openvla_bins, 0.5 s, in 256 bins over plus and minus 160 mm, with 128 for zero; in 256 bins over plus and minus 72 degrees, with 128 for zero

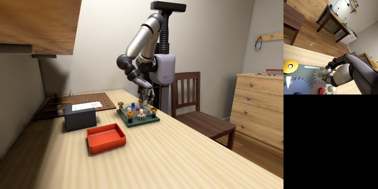R 19 28 620, 0 97 25, 97 6 -25, 16, tips 13 24 104, 20 51 105, 5 54 105, -8 36 47. Base. Camera 1043, 0 -97 -25

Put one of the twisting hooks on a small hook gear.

129 132 130 128 128 128 4 128 128 128 128 128 128 128 128 128 128 128 128 128 128 128
